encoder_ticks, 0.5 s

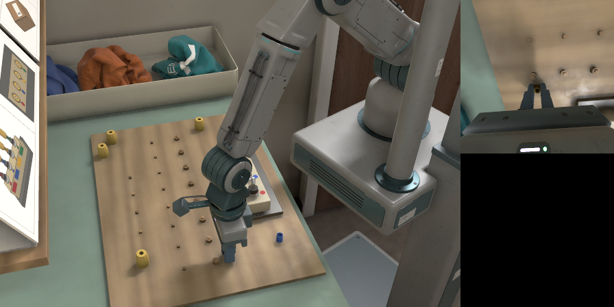R joints -91 44 2 107 -2 30 26, 39 493 26, 0 -1 -100, 93 -37 0, 12. Torso joints 517. Base. Camera -543 916 867, 63 -46 -63, -59 -81 0
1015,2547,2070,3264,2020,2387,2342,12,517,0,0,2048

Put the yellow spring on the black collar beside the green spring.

1049,2464,2077,3314,2019,2420,2315,7,517,0,0,2048
